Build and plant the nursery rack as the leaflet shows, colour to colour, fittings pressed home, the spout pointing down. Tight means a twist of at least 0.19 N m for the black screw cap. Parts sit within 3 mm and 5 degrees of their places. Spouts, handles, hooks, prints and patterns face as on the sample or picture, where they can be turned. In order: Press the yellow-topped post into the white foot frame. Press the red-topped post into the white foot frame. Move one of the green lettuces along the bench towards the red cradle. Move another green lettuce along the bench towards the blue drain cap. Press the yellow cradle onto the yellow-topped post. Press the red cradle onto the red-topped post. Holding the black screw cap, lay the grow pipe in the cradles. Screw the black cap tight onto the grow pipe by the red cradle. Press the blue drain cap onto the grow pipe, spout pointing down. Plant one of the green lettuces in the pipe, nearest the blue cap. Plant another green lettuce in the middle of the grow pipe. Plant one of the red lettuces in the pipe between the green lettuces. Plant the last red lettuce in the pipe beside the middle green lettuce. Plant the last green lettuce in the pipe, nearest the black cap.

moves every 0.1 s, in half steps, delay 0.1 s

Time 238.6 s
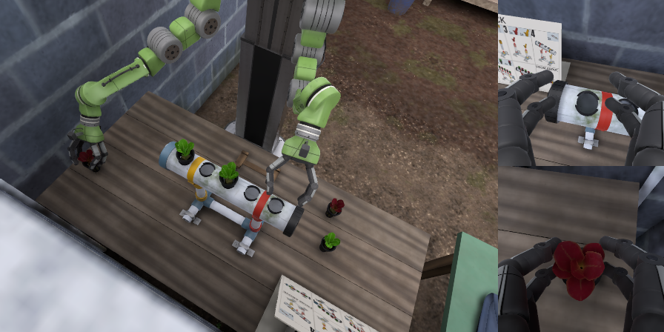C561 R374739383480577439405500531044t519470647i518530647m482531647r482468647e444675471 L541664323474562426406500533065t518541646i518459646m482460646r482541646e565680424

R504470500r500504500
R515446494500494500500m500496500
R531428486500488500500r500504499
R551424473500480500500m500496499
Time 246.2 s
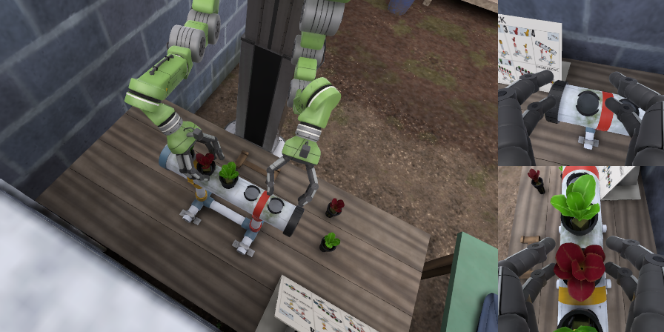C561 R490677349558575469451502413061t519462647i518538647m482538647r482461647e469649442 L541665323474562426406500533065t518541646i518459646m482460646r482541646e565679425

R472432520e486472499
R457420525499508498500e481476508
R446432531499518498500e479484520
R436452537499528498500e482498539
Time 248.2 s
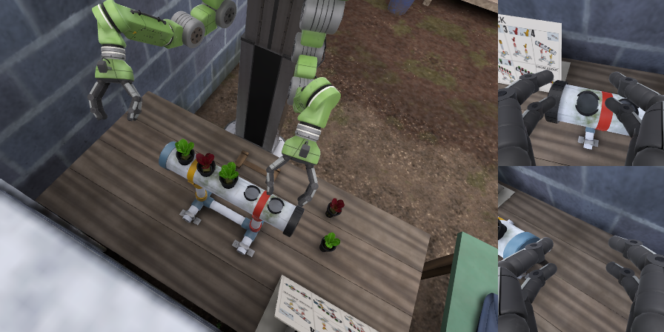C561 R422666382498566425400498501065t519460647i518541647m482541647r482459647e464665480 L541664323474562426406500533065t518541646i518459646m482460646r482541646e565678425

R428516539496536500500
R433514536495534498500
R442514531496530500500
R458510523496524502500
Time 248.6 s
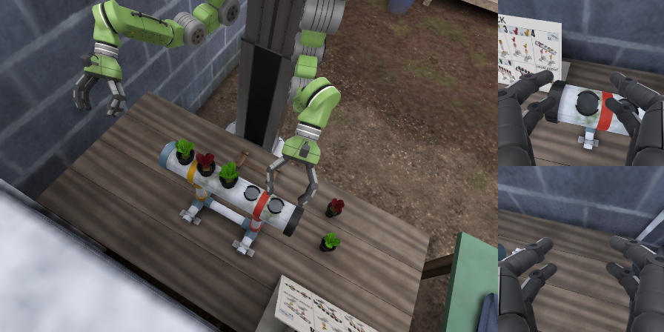C561 R406669389479563425404500526065t519460647i518541647m482541647r482459647e465669485 L541664323474562426406500533065t518541646i518459646m482460646r482541646e565678425

R474506516498514501500
R489500508498506501500
hold
hold
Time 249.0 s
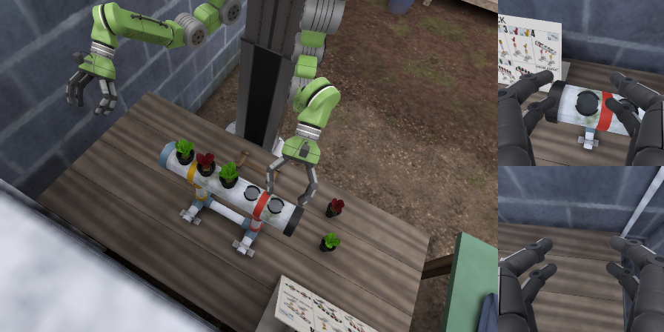C561 R399671393471562427407500537065t519460647i518541647m482541647r482459647e465670486 L541664323474562426406500533065t518541646i518459646m482460646r482541646e565678425

hold
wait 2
R503500501
hold
R503500501
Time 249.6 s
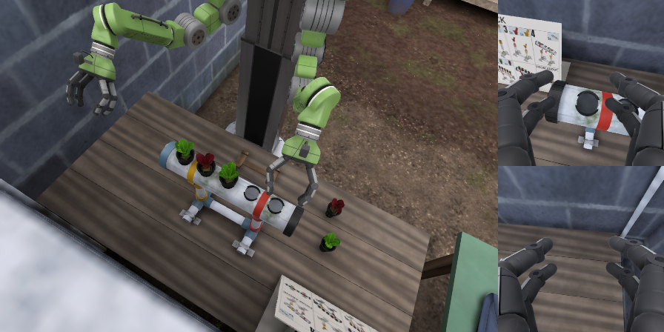C561 R400671393470562427407500537065t519460647i518541647m482541647r482459647e465670486 L541664323474562426406500533065t518541646i518459646m482460646r482541646e565678425

hold
hold
hold
B497506500
B493517500
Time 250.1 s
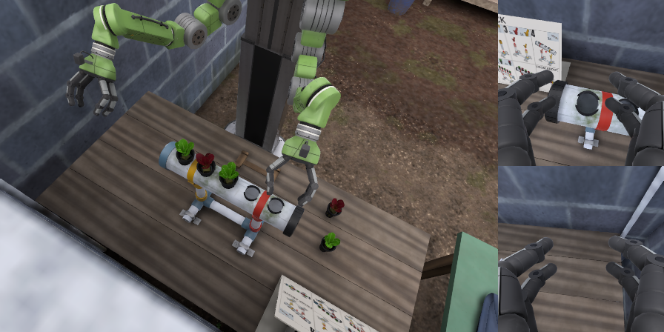C561 R400671392470562427407500537065t519460647i518541647m482541647r482459647e465671486 L541664323474562426406500533065t518541646i518459646m482460646r482541646e565678425

B488529500
B483540501
B479549502
B476556502
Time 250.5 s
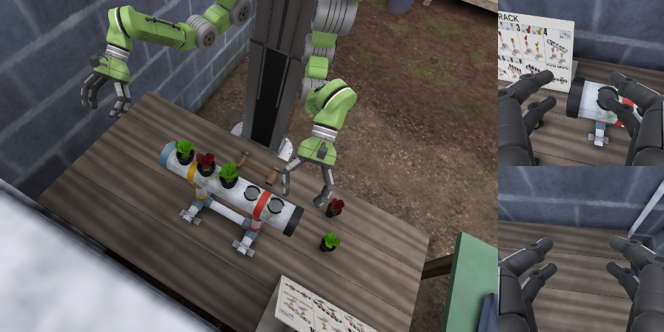C561 R413671391471562427407500537065t519460647i518541647m482541647r482459647e477671485 L555664322475562426406501533065t518541646i518459646m482460646r482541646e577679425

R505498502500502500500 B475560501
B475561501
R496500502 B476559501
B477555501
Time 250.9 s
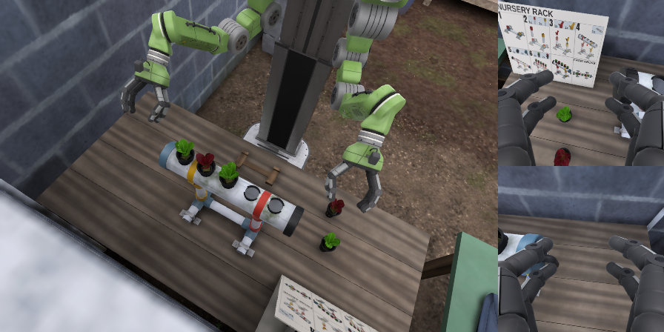C561 R442671388470562427407500538065t519460647i518541647m482541647r482459647e503671482 L584664320475562426405500533065t518541646i518459646m482460646r482541646e604678422

B479548501
B483539501
L496496505500500500500 B488529501
B493517501
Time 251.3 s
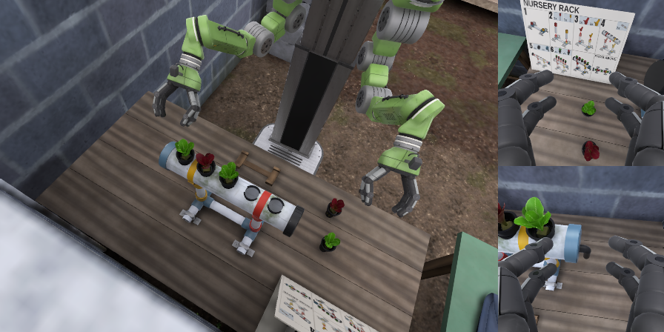C561 R464670386470562427407499537065t519460647i518541647m482541647r482459647e525670480 L606665318474562426405500532065t518541646i518459646m482460646r482541646e626678420

L490498503
hold
hold
hold
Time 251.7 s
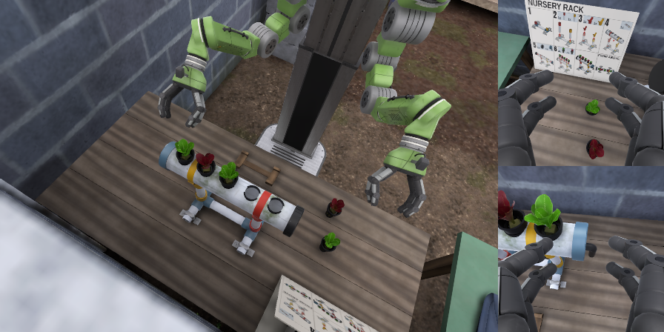C561 R465671386471562427407500537065t519460647i518541647m482541647r482459647e530670479 L607664318475562426405500532065t518541646i518459646m482460646r482541646e631678420

hold
hold
hold
hold
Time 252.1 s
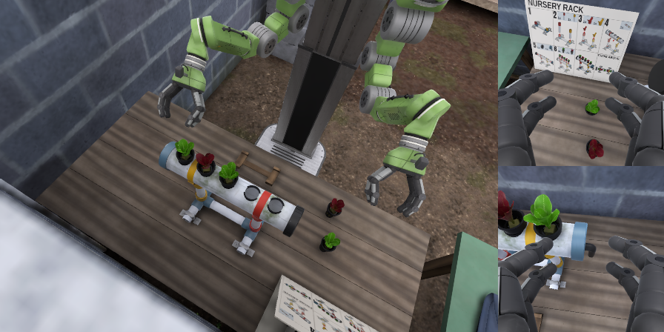C561 R465671386471562427407500537065t519460647i518541647m482541647r482459647e530670480 L607664318475562426405500532065t518541646i518459646m482460646r482541646e631678420

hold
hold
L504506507500504500500
L509518513500510500500
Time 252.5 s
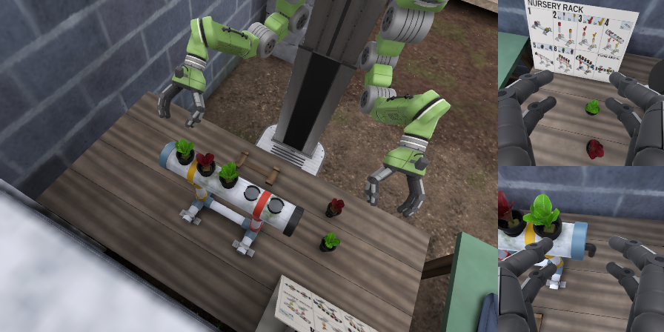C561 R465671386471562427407500537065t519460647i518541647m482541647r482459647e530670480 L607664318475562426405500533065t518541646i518459646m482460646r482541646e631678420

L518538522503520501500
L524554528504528500500
L527570535504534500500
L527578540503538501500
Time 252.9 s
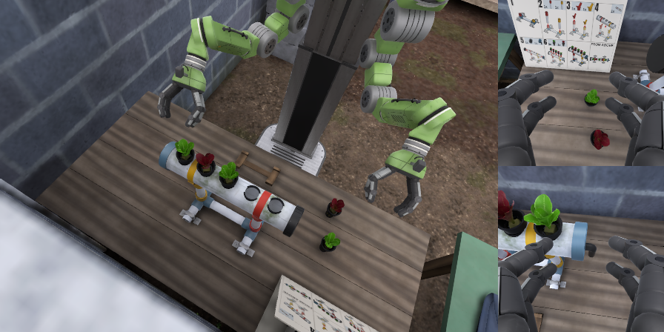C561 R465671386471562427407500537065t519460647i518541647m482541647r482459647e530670480 L610672322465563431410500544065t518541646i518459646m482460646r482541646e634682424

L528580544502540499500
L527584547502540499500
L527588551501540502500
L528592553499538503500
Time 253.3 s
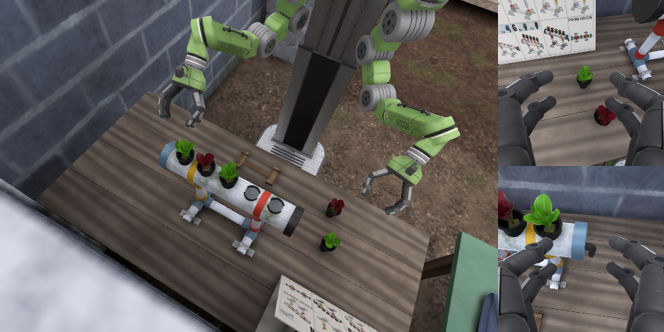C561 R465671386471562427407500537065t519460647i518541647m482541647r482459647e530670480 L616691332446564446429499570065t518541646i518459646m482460646r482541646e638687432

L527596556499538503500
L524596555497538504500
L521590552496534502500
L517582545496530502500
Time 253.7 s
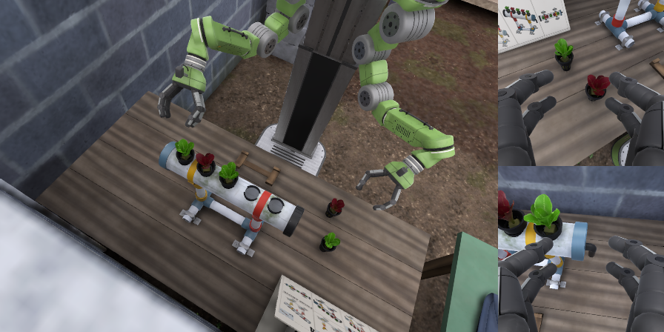C561 R465671386471562427407500537065t519460647i518541647m482541647r482459647e530670480 L621711344431562461450499587065t518541646i518459646m482460646r482541646e640692438

L513560534498522501500
L509536522498514501500
L504514512
hold
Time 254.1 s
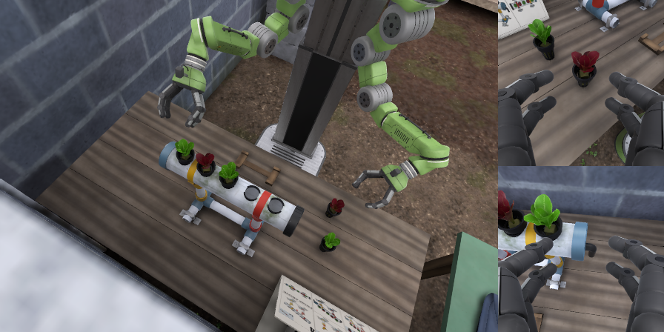C561 R465671385471562427407500537065t519460647i518541647m482541647r482459647e530670480 L623722350426560470463500593065t518541646i518459646m482460646r482541646e640694440

hold
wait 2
L502500499
hold
L502500499
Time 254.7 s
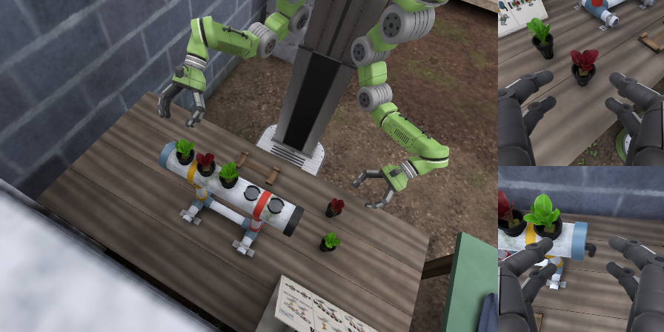C561 R465671386471562427407500537065t519460647i518541647m482541647r482459647e530670479 L623722350426560470463500593065t518541646i518459646m482460646r482541646e640694440

hold
hold
hold
L494504501502500499500
L483510498503500496500
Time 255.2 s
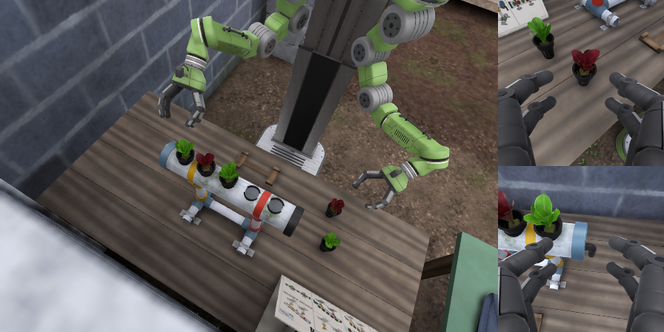C561 R465671386471562427407500537065t519460647i518541647m482541647r482459647e530670479 L623723350426560470463500593065t518541646i518459646m482460646r482541646e640694439

L465520493504500491500
Re500498500 L452528491504500487500e490514498
L447534489505500484500
L449534488505500484500t500499500i500502500m500502500r500498500
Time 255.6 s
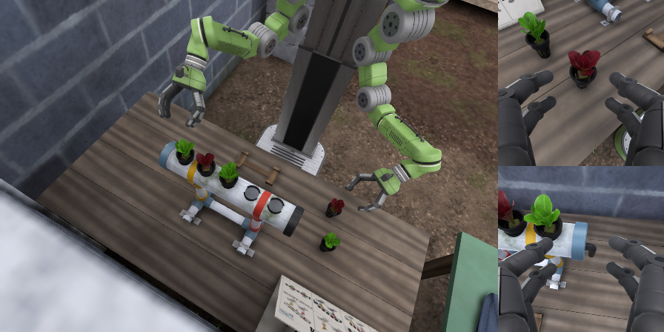C561 R465671386471562427407500537065t519460647i518541647m482541647r482459647e530670480 L618726349429564472463500593065t518541646i518459646m482460646r482541646e639696439

L451532485505500484500i500501500m500500501r500499500
L453532484506500486500
L461526486503500489500
L469522489502500495500
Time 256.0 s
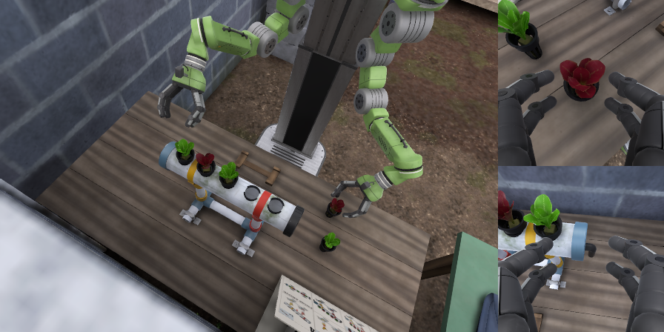C561 R465671386471562427407500537065t519460647i518541647m482541647r482459647e530670480 L607734345437573475463500593064t518540646i518460646m482460647r482540646e637697436

L477516494501500497500t500496500i500506500m500506499r500494500
L484510495t500498500i500501500m500502499r500499500
L493506499t500496500i500505500m500505499r500495500
Lt500501500i500498500m500499500r500502500
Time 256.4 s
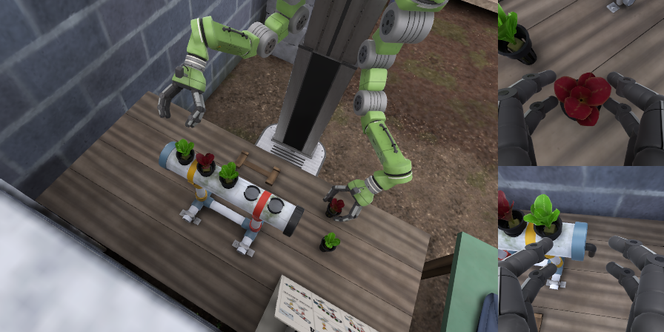C561 R465671386471562427407500537065t519460647i518541647m482541647r482459647e530670480 L601739343440577477463500593059t518538646i518463646m482463646r482537646e636697434

hold
Lt500497500i500503500m500502500r500497500
Lt500495500i500505500m500505500r500495500
hold
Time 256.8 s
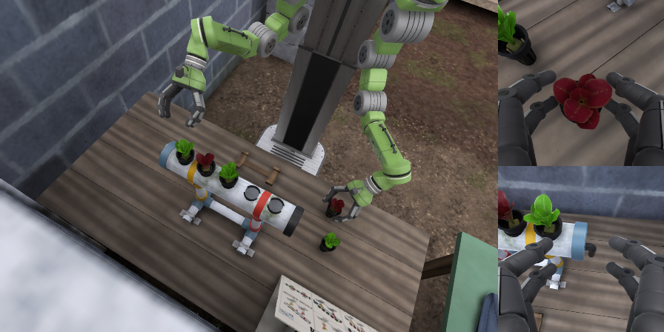C561 R465671386471562427407500537065t519460647i518541647m482541647r482459647e530670480 L601739343440576476463500593056t518536646i518464646m482464646r482536646e636697434

Lt500495500i500505500m500505500r500495500
Lt500497500
Lt500494499i500509499m500508499r500491499
hold
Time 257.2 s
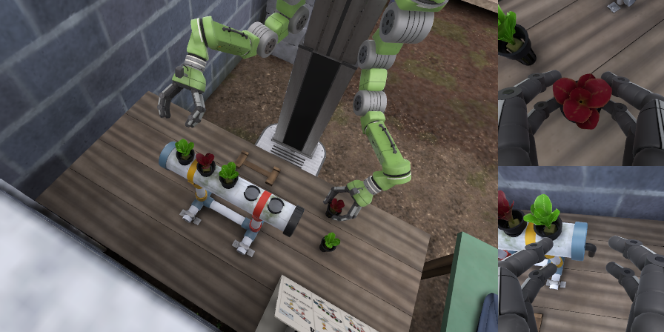C561 R465671386471562427407500537065t519460647i518541647m482541647r482459647e530670480 L601739343440576476463500593046t518531646i518469646m482468646r482532646e636697434

Lt500500501i500499500m500501500r500499500
Lm500501500
Lt500503501r500499500
Lt500501500m500502500
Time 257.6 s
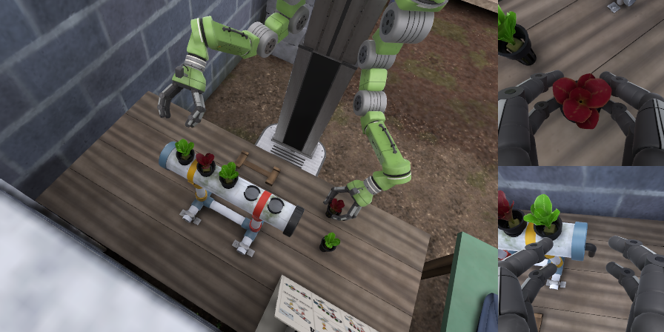C561 R465671386471562427407500537065t519460647i518541647m482541647r482459647e530670480 L601739343440576476463500593043t518530647i518471646m482468647r482532647e636697434

Re503492501 L499496503m500503500r500498500e500488500
L499486503
L498470501r500497500
L488448502500502500500m500503500
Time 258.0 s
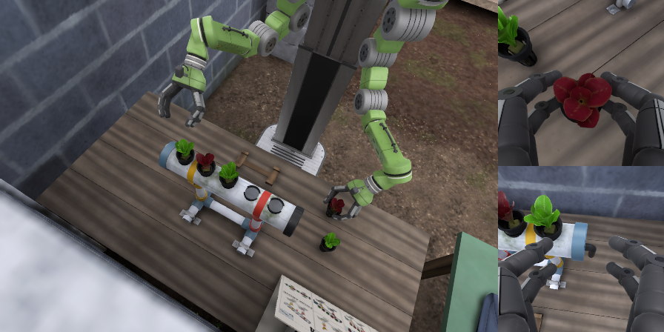C561 R465671386471562427407500537065t519460647i518541647m482541647r482459647e531669480 L600737343440576476463500593044t518530647i518470646m482469647r482532647e636695435

L473426500499506498500
L453416500499510498500m500504500r500496500
L435414500500512500500r500496499
L426414500502514499500m500504499
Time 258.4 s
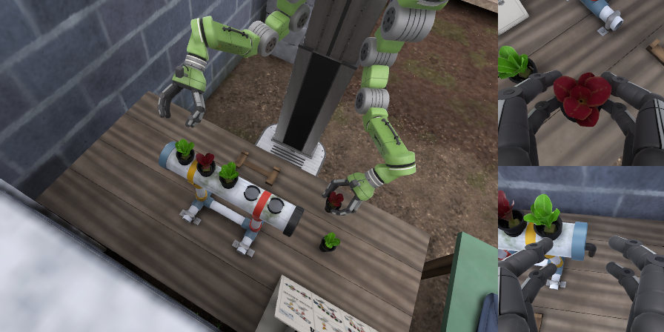C561 R465671386471562427407500537065t519460647i518541647m482541647r482459647e531669480 L593722343440577479468501595044t518530647i518470646m482469647r482532647e635692432

L426414500502516499500r500496499
L426412500500516500500r500496499
L428414501500516500500m500504499r500495499
L426416500500514500500m500505499
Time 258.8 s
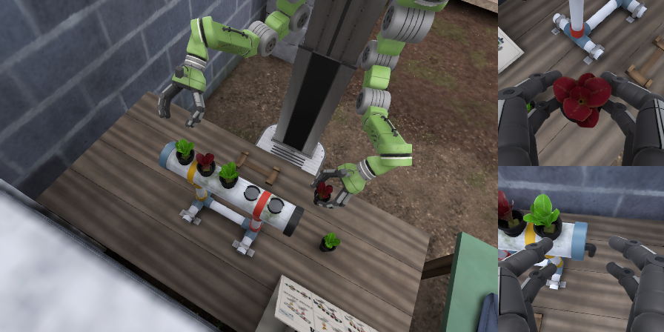C561 R465671386471562427407500537065t519460647i518541647m482541647r482459647e531669480 L579707343439577485477500597044t518530647i518470646m482469647r482531647e630685423

L425416499500514500500
L424418497499516498500e461450446
L423418495499516498500r500495499e455450444
L422420493500516500500
